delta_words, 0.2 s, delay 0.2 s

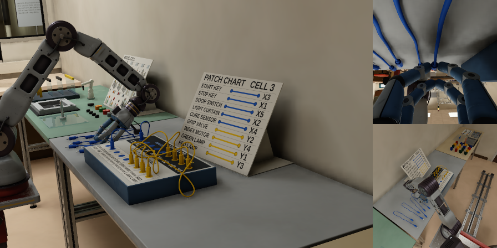R -344 467 1746, -71 60 -37, 45 -1 -89, 9, tips 18 -12 146, 18 12 147, -18 7 146, -18 -6 146. Base. Camera 510, -1 23 97, 100 6 0

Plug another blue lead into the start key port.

R left 4 up 53 near 2 tipaway 7 tipright 14 close 9t500504498i500494498m500497499r500504498
